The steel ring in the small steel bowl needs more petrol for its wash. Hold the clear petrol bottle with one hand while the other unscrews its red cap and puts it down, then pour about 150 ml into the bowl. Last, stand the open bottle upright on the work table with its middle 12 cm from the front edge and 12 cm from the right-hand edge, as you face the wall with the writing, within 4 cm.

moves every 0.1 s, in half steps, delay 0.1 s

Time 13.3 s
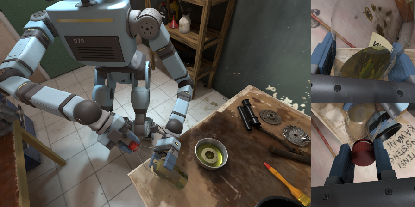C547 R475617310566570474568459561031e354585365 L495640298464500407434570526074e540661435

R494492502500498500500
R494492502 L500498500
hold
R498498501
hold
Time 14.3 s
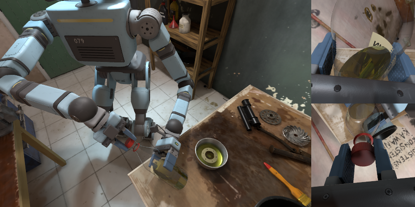C547 R472613311566571474564465568031e350583365 L495640298463500407434571526074e540661434

R484508502532542489500e488512501 L514492505500498497500
R499530496541556484500 L530486510498496494500
R507540492545562484500 L552480516498492491500
R507540492545562484500 L570476520500488487500
R505542494544564482500 L586474525500486483500
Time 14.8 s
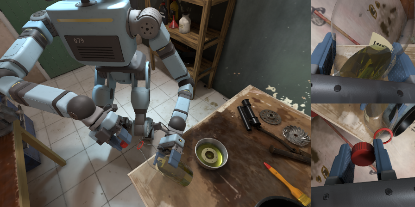C547 R468617311562573470579442521031e348585365 L502637300467501406436573523074e541661438

R504540492541564482500 L599478528501486482500
R507540492540564480500 L603484530501486482500
R507540492542566479500 L606488531501484482500
R504540492540566477500 L606496531503484480500e544468545
R504540492538566477500 L604500532503484480500e546464545
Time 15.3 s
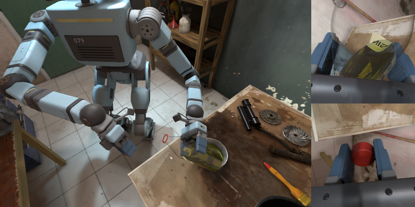C547 R470628309555576464558435451031e354594367 L528632307481507402446582516074e551655449

R505542494538566477500 L606504531503486480500e541464544
R505540494538566477500 L607504532504486482500e534464542
R507538492536566475500 L606504531506484481500e533462540
R504540492535568474500 L603506530506484481500e530462537
R504542492534568475500 L593506527505488484500e526466531
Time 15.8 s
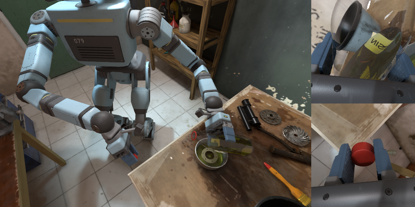C547 R472639306548578459499455411031e360604371 L557633316497513401459590513074e562644461

R505542494534566475500 L579504525505490486500e519472526
R505546494532568473500 L559502518503492490500e513480518
R505552494530566473500 L538502511502494493500e510486510
R504570495522550479500 L519500506e504494505
R503584498513530488500 Le498500501
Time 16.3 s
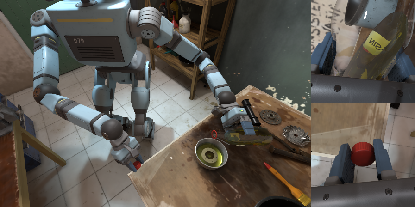C547 R473652304540580456436491424031e369615377 L576635322507517402468594514074e568637467

R499576498506516495500
R500556500503506498500
R498538501
R498528501
R500514500
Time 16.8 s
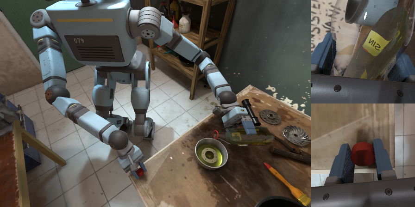C547 R473670304539581456425500434031e374622382 L577635322508517402468594514074e568637467

hold
hold
R498500501500500500521
hold
hold
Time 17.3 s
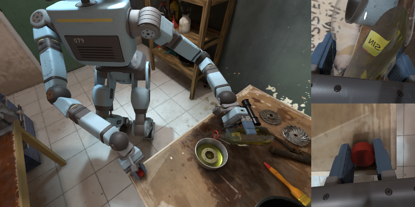C547 R473672304539581456425500434031e375623382 L577635322507517402468594514074e568637467

R500500500
hold
hold
R500496500
R500484500
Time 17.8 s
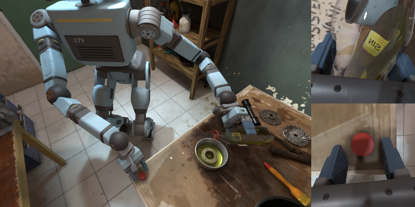C547 R473672304539581456425500434052e375623382 L577635322507517402468594514074e568637467

R500468500499500498500e486478481
R504446502496498498500 L501500502500500497500
R509428508494496495500 L505502504
R522420519488490487500 L508504504500498497500
R531422524481484482540 L511506504
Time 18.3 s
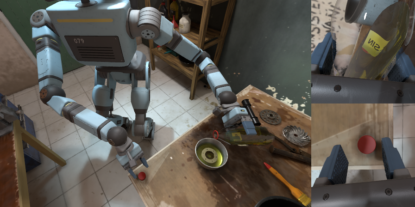C547 R474661305541579454426500433052e370618378 L578635322508517402468594514074e568636467

R533428528479482478540 L514508505500498497500
R534434529479482476540 L516510505502498496500
R534436529481480474538 L518512507502498496500
R536436531481480474500 L520512507502498496500
R536436531481482474500 L523514508502496496500
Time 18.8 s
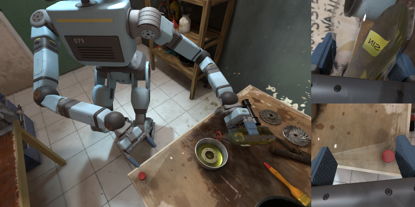C547 R483643311561561450436500423089e363619378 L581638323510518402470594515074e568636469

R536436531482482473500 L523516508501496494500
R534434532482480473500 L522516506501496494500
R532434533485480474500 L520514507502498496500
R532434533487482472500 L518512507502498496500
R534436532487482472500e504490495 L515508506
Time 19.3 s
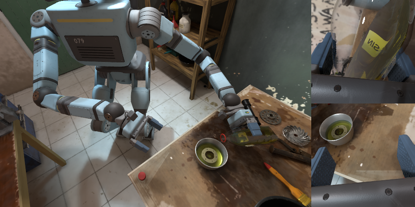C547 R493623321583533456453500412094e362620378 L588643325513520403473595515074e569634470

R529444528488484474500e503482490 L512506503500498497500
R522452523490486477500e503480490 L512506503
R516464518494490485500 L507504502502498499500
R510476513497494490500 L504502502
R505488506498496494500 L501500502500500497500
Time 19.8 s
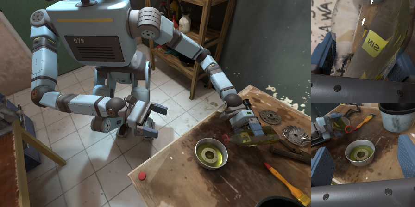C547 R500609328593510466465500406094e363617376 L591646326515520403474595516074e569634470

hold
hold
hold
hold
L500500500500500497500
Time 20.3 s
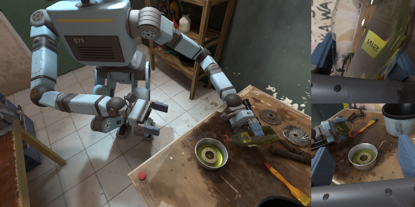C547 R501607329594507467467500406094e363616376 L592646327515521403475595516074e569634470

L500502500501500494500
L500504500501500492500
L503508500502500489500
L503508500502500486500
L500504500504500485500
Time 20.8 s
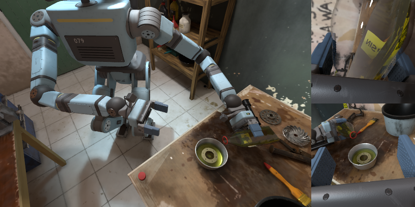C547 R501608329594507467467500406094e363616376 L592647326517520404480597517074e569635470

L500498500504500485500
L500492500504500485500e487516500
L498486501502500486500e486518498
L498484501503500488500e489514498
L498486501503500490500e490510497
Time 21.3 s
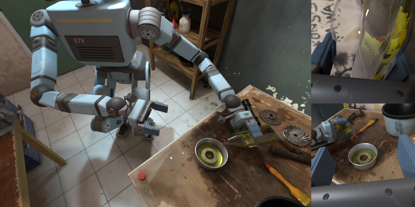C547 R501608329594507467467500406094e363616376 L592647326519521404493598520074e566638469

L498492501500500493500e492508499
L500494500499500496500e496506498
hold
hold
hold
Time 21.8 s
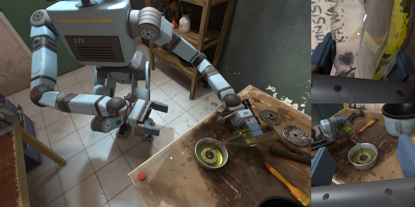C547 R501608329594507467467500406094e363616376 L592645326521521404499598521074e564640469

hold
L500496500500500497500
hold
hold
hold
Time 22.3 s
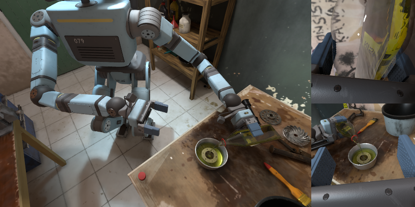C547 R501608329594507467467500406094e363616376 L592644326521521404500598521074e564640469

L498496501
hold
L500498500500500497500
L500498500
hold
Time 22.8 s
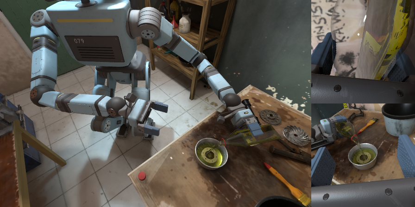C547 R501607329594507467467500406094e363616376 L592644326521521404501598522074e564640469

hold
hold
hold
hold
hold
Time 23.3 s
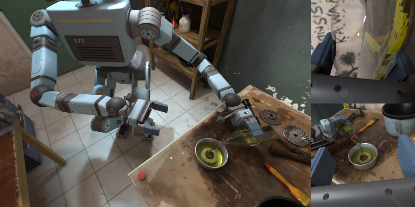C547 R501608329594507467467500406094e363616376 L592644326521521405501598522074e564640469

hold
hold
L498496501
hold
L500496500500500497500
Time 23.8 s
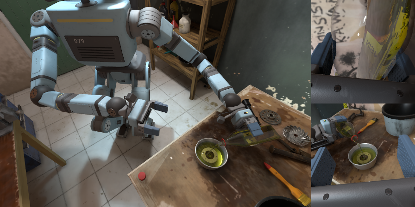C547 R501608329594507467467500406094e363616376 L592644326521521405501598522074e564640469

hold
hold
hold
hold
hold
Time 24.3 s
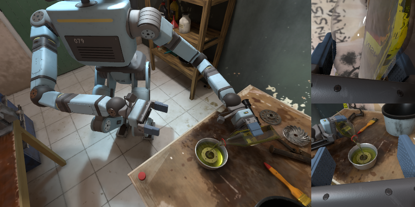C547 R501608329594507467467500406094e363616376 L592644326521521405502598522074e564640469

hold
hold
L498496501
L498496501500500497500
L500496500
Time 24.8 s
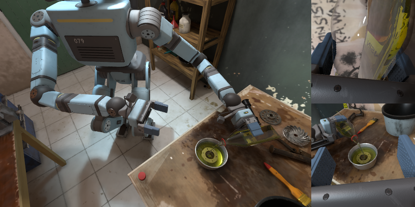C547 R501608329594507467467500406094e363616376 L592643326521521405502598522074e564640469

hold
R498500501
R484498502501502502500 L498498501498500504500
R467496502501504502500 L498498501497500510500
R446494501501508504500 L497500500494500519500
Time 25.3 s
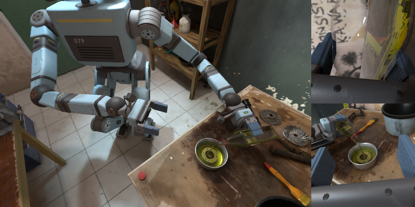C547 R500607329594508467467500406094e362617376 L592643326521521405502598522074e564640469

R430494503502510506500e446534515 L499502498495500526500
R414494505503512508500 L497502500494500532500
R402492503504512509500 L493498498491500534500
R397492503504514509500 L482492496490500537500
R397490503504514509500e422516516 L471482492489502536500
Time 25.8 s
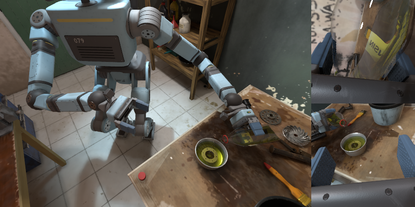C547 R479606330590515458458500409094e346626381 L591643326516520403476596516074e566638469

R396492505504514509500e418508514 L460472487488502534500
R396490505506514508500e419502516 L455464484488504534500
R395492504506514508500 L452462483491504534500
R395492504506514508500 L451462484491504534500
R396492505506514508500 L451462484489506536500
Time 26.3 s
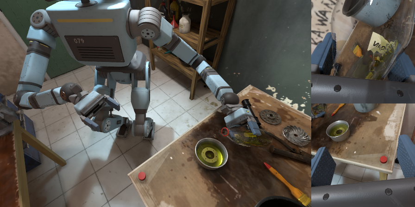C547 R450603331581524447445500416094e325629386 L580636322507514401445583508074e562644466

R396492505506514508500e418482521 L452462483489506536500
R397492503506514508500e417478523 L452464483491506534500
R395492504506512508500 L447464482492506533500e473528470
R396492505507512510500 L440468480494508535500e468530467
R398490504506514508500 L430470477494510535500
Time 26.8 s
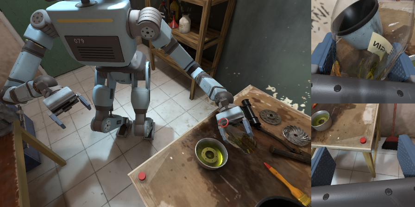C547 R421601332572533439435500424094e302626393 L566626318498506400420560505074e554652459

R411492505506512505500 L417474473495510534500
R425494504506510505500 L406478468498512534500
R444496502504508505500 L399484466500514530500
R463498500502506503500 L396490465500512527500
R483500500 L396496465502512523500
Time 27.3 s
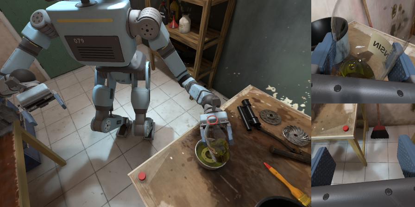C547 R399599333563540433427500431094e286621402 L543620310486501401406531513074e539663445

L395500464503512520500
L394502465504512519500
L395506467504512519500
R500498500 L400522467503512518500
L410542470504510515500
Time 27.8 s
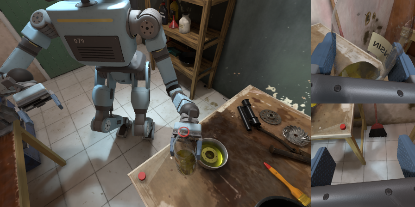C547 R397599333562541433427500432094e285621403 L514620300475500403404510524074e519670431

L436568478503508510500
L462584489503506508500
L485580496
L496564501
L500544500
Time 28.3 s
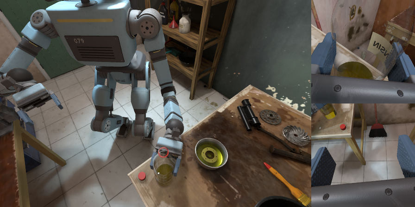C547 R397599333562541433427500432094e285620403 L498638295469500405405500531074e512672433

L501530502
L501514502
hold
L500502500
hold
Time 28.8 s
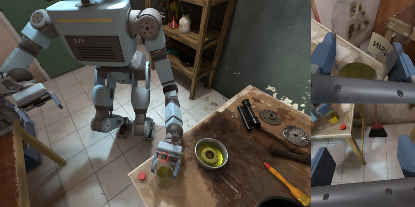C547 R397599333562541433427500432094e285620403 L498645295469500405405500531074e515671435

hold
hold
hold
L500502500500500500520
hold
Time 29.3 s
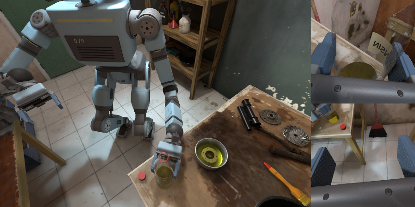C547 R397599333562541433427500432094e285620403 L498645295469500405405500531074e515671435

hold
hold
hold
L502500509
L507500522
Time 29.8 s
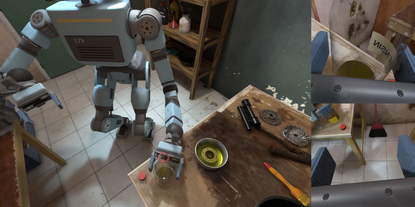C547 R397599333562541433427500432094e285620403 L498645295469500405405500531094e515671435

L515498544
L522496563
L525484576
L525466584
L525456579
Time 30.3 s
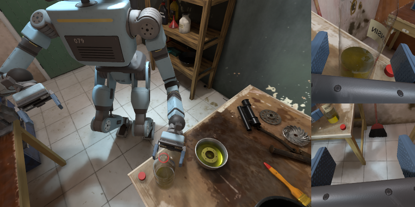C547 R397599333562541433427500432094e285620403 L502645306469501405405500531094e519671449

L521454567e518488557
L517462550e516490541
L512474533
L506486518
hold
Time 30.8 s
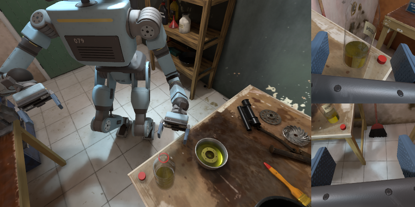C547 R397599333562541433427500432094e285620403 L508634325469501405405500531094e522669463

hold
hold
hold
hold
L500500500
